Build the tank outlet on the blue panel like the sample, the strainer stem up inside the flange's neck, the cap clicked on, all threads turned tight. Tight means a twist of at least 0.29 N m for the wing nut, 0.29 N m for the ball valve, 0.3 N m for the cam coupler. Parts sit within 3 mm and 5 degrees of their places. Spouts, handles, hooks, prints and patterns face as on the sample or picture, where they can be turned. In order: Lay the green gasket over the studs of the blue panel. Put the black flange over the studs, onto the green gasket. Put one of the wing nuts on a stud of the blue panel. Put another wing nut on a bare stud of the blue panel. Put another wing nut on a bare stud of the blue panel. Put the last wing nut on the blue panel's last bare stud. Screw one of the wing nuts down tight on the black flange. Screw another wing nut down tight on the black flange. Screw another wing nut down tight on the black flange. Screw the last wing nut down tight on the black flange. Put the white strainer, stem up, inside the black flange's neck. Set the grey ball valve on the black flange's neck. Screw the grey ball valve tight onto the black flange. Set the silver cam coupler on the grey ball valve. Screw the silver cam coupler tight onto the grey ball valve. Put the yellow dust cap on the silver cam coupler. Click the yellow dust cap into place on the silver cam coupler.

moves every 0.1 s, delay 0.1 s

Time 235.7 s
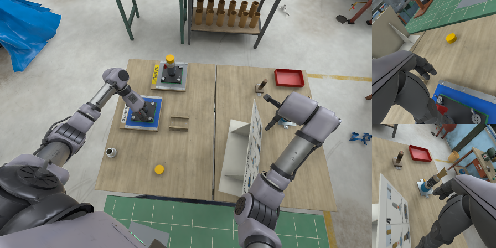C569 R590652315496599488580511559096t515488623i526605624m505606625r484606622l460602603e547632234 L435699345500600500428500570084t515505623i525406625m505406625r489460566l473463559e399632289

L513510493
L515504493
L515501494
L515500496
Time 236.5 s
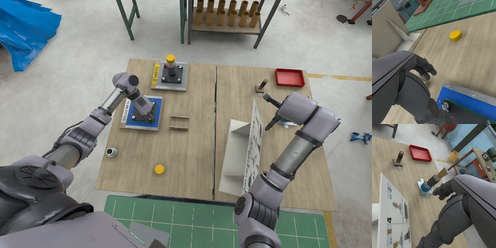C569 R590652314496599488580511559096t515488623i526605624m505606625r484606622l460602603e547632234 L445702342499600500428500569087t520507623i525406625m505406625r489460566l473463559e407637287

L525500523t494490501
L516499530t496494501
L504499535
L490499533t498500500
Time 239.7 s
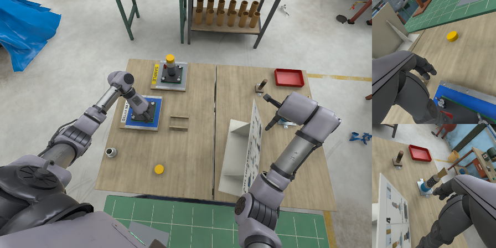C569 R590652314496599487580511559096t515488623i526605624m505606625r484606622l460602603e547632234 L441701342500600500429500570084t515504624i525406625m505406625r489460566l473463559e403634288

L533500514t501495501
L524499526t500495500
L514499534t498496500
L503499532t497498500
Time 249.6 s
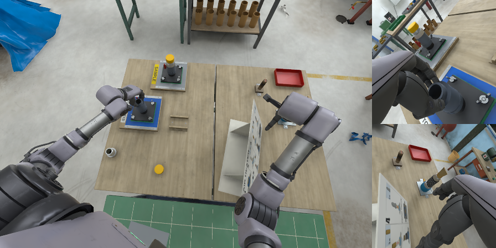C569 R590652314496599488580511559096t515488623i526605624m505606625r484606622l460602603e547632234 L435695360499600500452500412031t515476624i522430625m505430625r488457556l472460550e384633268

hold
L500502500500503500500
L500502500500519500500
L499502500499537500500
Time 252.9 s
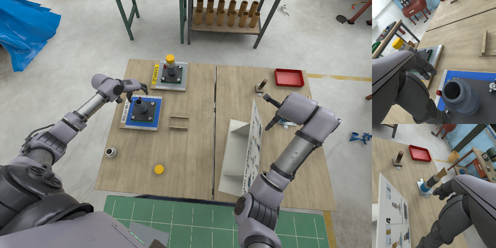C569 R590652314496599488580511559096t515488623i526605624m505606625r484606622l460602603e547632234 L433696370499600500422500438080t515500624i525406626m505405625r489460566l473462559e388629282

L517514512
L527510516
L537504511
L540501497
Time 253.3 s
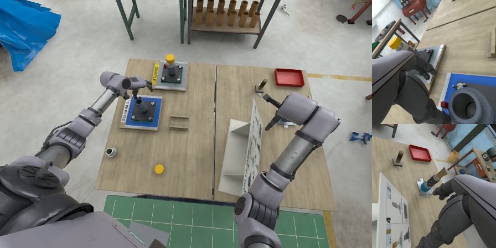C569 R590652314496599488580511559096t515488623i526605624m505606625r484606622l460602603e547632234 L440701376500600500422500438080t515501624i525406626m505406625r489460566l473462559e401634287

L533501478
L523500466
L505501460
L489502461
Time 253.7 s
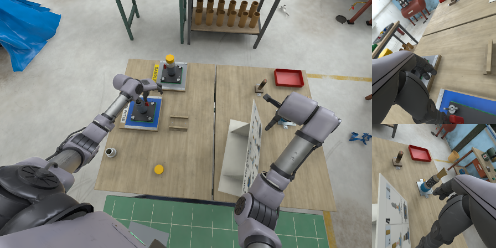C569 R590652314496599488580511559096t515488623i526605624m505606625r484606622l460602603e547632234 L454701370499600500422500438081t514501624i525406626m505406625r489460566l473462559e407640281

L473501470t502500500
L463501482
L460500501
L462500517t500502500
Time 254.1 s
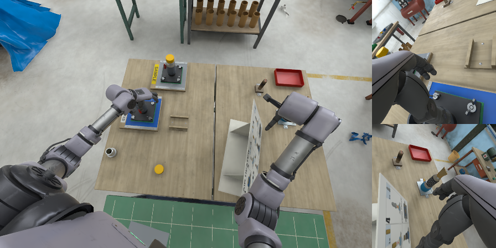C569 R590652314496599488580511559096t515488623i526605624m505606625r484606622l460602603e547632234 L445701358499600500422500438078t516499625i525406626m505406625r489460566l473462559e392637272

L474500531t499503500
L489500539
L507500539t498502500
L522500535
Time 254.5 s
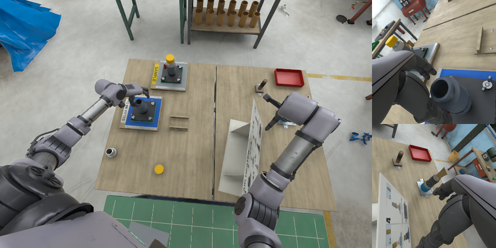C569 R590652314496599488580511559096t515488623i526605624m505606625r484606622l460602603e547632234 L434702368499600500422500438081t517501625i525406626m505406625r489460566l473462559e390632280

L534500521
L541500506t498498500
L538500487
L530500473t500497500
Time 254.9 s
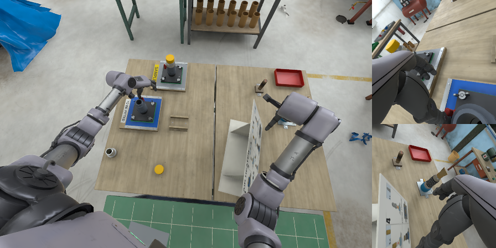C569 R590652314496599488580511559096t515488623i526605624m505606625r484606622l460602603e546632234 L446702377500600500422500438083t514503624i525406626m505406625r489460566l473462559e406636287

L515501463t501497500
L500501459
L482501463t502499500
L470501473t504499500
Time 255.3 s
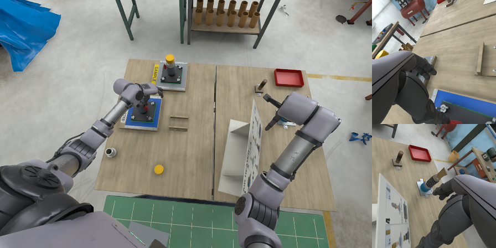C569 R590652314496599488580511559096t515488623i526605624m505606625r484606622l460602603e547632234 L453702364499600500422499438080t512501624i525406626m505406625r489460566l473462559e403641276

L462501491
L459501507t501502500
L466500524t500503500
L478500536
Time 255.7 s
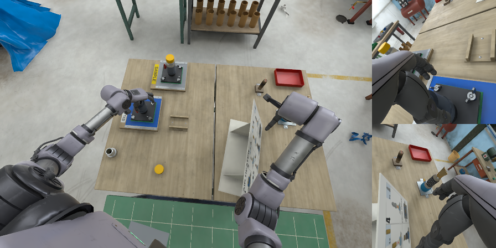C569 R590652314496599488580511559096t515488623i526605624m505606625r484606622l460602603e547632234 L439702359499600500422500438078t516498624i525406626m505406625r489460566l473462559e388634273

L497499540t499503500
L512500539t498502500
L528500528
L538500515t498499500
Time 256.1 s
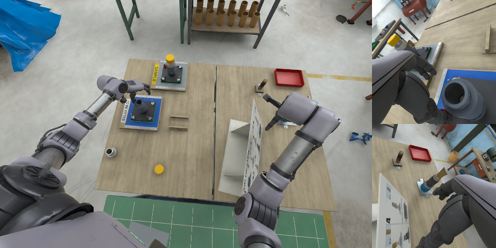C569 R590652314496599488580511559096t515488623i526605624m505606625r484606622l460602603e547632234 L436702374500600500422500438082t516503624i525406626m505406625r489460566l473462559e396633284

L540500497
L537500482t499497500
L524501468
L510501460t501497500
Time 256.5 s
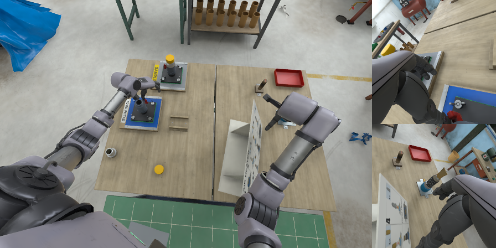C569 R590652314496599488580511559096t515488623i526605624m505606625r484606622l460602603e546632234 L451702374499600500422499438082t514503624i525406626m505406625r489460566l473462559e408639285

L491502461
L476501466t503499500
L465501481
L459500496t502501500
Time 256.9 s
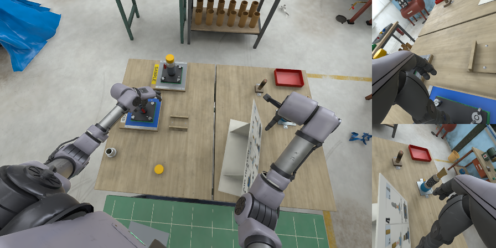C569 R590652314496599487580511559096t515488623i526605624m505606625r484606622l460602603e547632234 L450702359499600501422500438078t514499624i525406626m505406625r489460566l473462559e398640272

L465500512t501502500
L474500522t500503500
L485500525t499503500
L493500522t498503500
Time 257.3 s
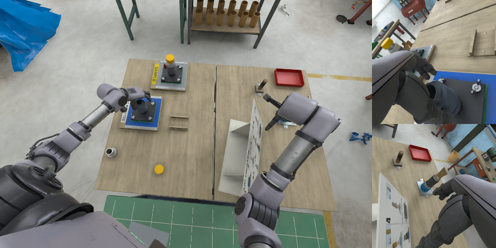C569 R590652314496599488580511559096t515488623i526605624m505606625r484606622l460602603e547632234 L436703362499600500422500438079t517499624i525406626m505406625r489460566l473462559e388632275

L496500519t496501500
L499499516t493500500
L500499511t491498500
L499499507t490496501
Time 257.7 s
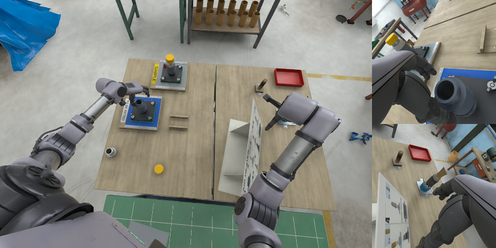C569 R590652314496599488580511559096t515488623i526605624m505606625r484606622l460602603e546632234 L434703369500600499422499437084t523505624i525406626m505406625r489460566l473462559e392632281

Lt489494501
L498498506501502500500t488492501
Lt487490501
Lt486489501
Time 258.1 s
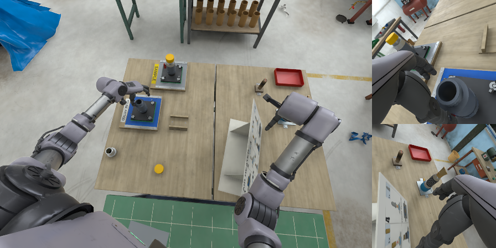C569 R590652314496599487580511559096t515488623i526605624m505606625r484606622l460602603e546632234 L434703369500600499423499436087t523507624i525406626m505406625r489460566l473462559e392633281

Lt485488501
L499498507t484487500
L500498509t483486500
L500498510t482485500
Lt482484500
Lt482483500
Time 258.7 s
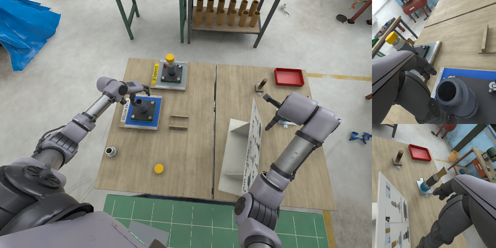C569 R590652314496599487580511559096t515488623i526605624m505606625r484606622l460602603e547632234 L435703369500600498423498436086t522506624i525406626m505406625r489460566l473462559e393633282

Lt482482501
Lt482481501
L499497503t483480501
L497497493t483478501
L497495490t484478500
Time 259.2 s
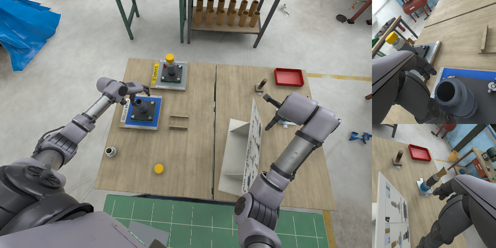C569 R590652314496599487580511559096t515488623i526605624m505606625r484606622l460602603e546632234 L434703368499600499423499436083t518504624i525406626m505406625r489460566l473462559e392633281

L499491494
L501483498t491489499
L502473500t493493499
L502472501t496495499
